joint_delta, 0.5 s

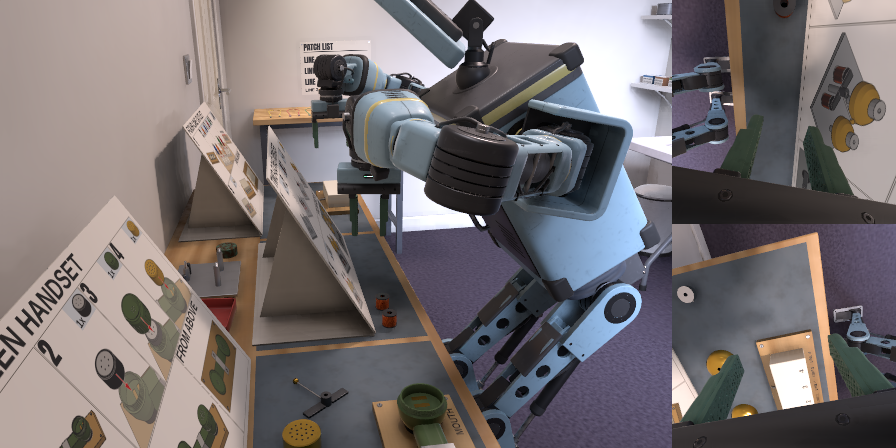R joints 141 85 -89 120 -78 107 -53, 378 -429 142, 0 0 -100, -100 0 0, 81. L joints 133 48 -88 130 103 -93 161, 385 179 104, 1 -1 -100, 98 -20 1, 40. Torso joints 352. Base. Camera 554 1111 460, -11 -93 -34, -99 13 -3

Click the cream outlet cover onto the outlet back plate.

done
